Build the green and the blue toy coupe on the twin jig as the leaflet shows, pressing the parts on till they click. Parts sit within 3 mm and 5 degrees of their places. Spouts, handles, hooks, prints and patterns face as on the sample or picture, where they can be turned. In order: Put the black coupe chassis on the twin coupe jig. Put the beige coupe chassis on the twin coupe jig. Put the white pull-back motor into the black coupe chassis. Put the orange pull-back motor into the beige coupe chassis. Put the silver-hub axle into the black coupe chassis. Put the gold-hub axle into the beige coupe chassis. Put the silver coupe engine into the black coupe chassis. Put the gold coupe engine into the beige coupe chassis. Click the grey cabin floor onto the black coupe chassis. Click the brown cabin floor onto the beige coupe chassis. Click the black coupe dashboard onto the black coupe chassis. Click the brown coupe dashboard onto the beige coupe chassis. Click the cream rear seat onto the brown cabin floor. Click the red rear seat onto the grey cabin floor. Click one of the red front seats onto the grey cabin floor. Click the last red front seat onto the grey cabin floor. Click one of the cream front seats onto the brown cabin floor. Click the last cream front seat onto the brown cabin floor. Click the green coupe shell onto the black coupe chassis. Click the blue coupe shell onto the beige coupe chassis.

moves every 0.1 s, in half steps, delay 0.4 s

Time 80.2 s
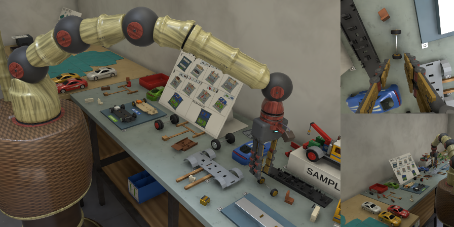C527 R578648445500600499408499461034e482542473

R498508500
hold
R496498502
hold
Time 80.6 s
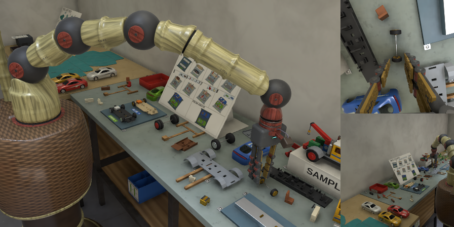C527 R578653445500600499408499461034e483545473

hold
hold
R496496500500498500480
hold
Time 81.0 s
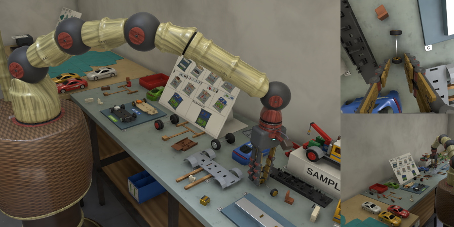C527 R578654445500600499408500461034e483546473

R496496500500500500500
hold
hold
hold
hold
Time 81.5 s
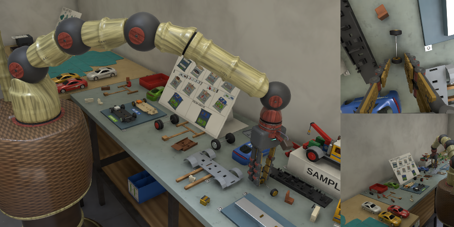C527 R578654445500600499408499460034e483546473

hold
hold
hold
hold
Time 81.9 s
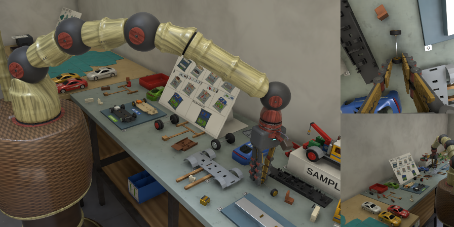C527 R578654445500600499408499460022e483546473

hold
R498488502500500500496
R498476502
R496452504
R491430507
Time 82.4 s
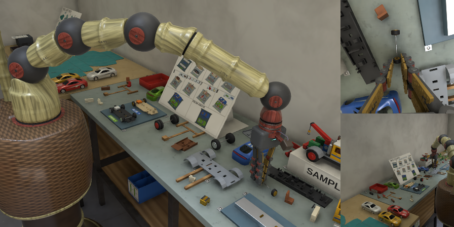C527 R578654445500600499408499460017e483546473

R479414524500504500500
R465416544500508500500
R447436572500514500500
R435460593500518502500
